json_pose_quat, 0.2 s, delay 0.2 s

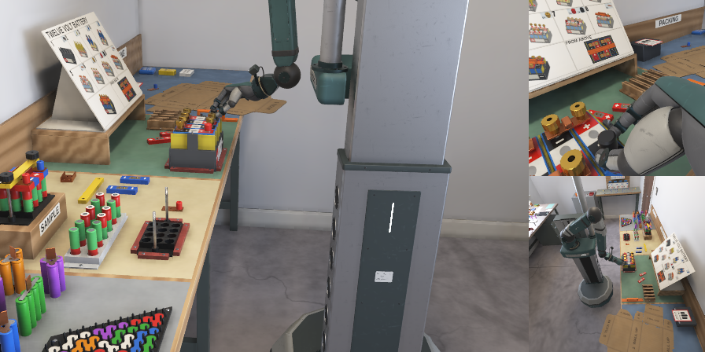R 155 467 943, -35 66 -66, 86 50 4, 7, tips 16 30 124, 16 60 125, 6 45 65. Base. Camera -1536 362 1431, 93 -2 -37, -1 -100 4
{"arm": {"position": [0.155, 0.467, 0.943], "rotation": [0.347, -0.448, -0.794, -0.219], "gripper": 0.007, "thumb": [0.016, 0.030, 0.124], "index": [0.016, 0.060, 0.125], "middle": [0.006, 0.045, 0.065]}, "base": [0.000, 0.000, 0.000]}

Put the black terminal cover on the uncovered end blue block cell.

{"arm": {"position": [0.156, 0.468, 0.940], "rotation": [0.348, -0.447, -0.795, -0.218], "gripper": 0.000, "thumb": [0.016, 0.036, 0.122], "index": [0.016, 0.054, 0.124]}}
